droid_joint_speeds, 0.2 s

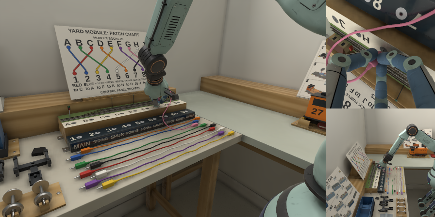R joints -1 38 102 -89 27 6, 603 -99 83, 47 -44 -76, 32 89 -32, 5, tips 0 -13 146, 2 2 143, -13 9 147. Torso joints 271. Base. Camera -39 349 326, 76 -56 -33, -58 -81 4

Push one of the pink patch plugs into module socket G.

[0.16, -0.05, -0.38, 2.15, -0.15, -2.26, 0.93, 0.000, -0.007, -0.003, 0.005, 0.005, 0.001, -0.007, 0.002, -0.002, 0.000, 0.000, 0.000, 0.00]
